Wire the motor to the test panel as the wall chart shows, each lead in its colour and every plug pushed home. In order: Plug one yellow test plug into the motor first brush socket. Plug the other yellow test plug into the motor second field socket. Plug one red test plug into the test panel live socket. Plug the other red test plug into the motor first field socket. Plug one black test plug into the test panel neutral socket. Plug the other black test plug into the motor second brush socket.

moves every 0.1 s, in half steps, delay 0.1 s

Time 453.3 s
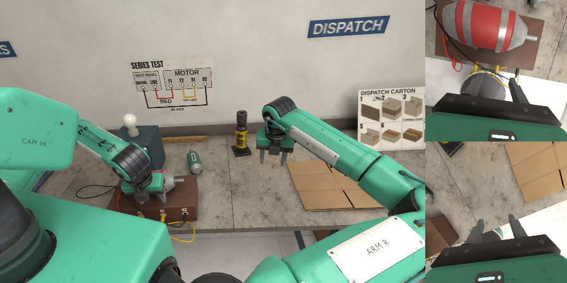C535 R542628395504599516596501473057e587587307 L440637371500597525600500500060e360583407

L451444537496506501500
R498498498500500500510 L447452536498506500509
L441464531498504500500e415486476
R498498498502500498509 L439474528496504501510
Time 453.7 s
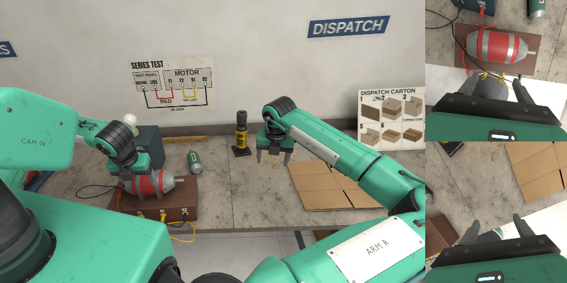C535 R542628395504599516596501473077e587587307 L430626379501597523600500496078e342579402

L438482526496506501500
R500498498500500500510 L437484528498506500509
L433484531498506500500
R500498498500500500510 L431484531496506501509
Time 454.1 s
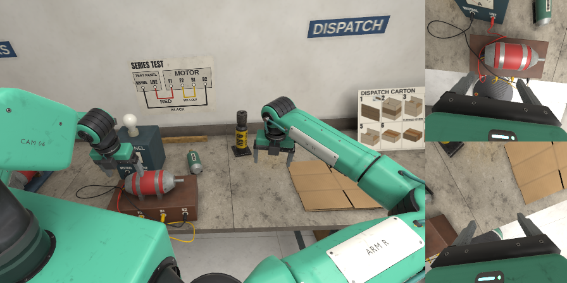C535 R542628395504599516596500473096e587587307 L416622385502598520600500492097e324581394

L427486532496506501500
R498498498500500500504 L423488533498506500504
L423490533498506502500e422508441
L421490534497506503500
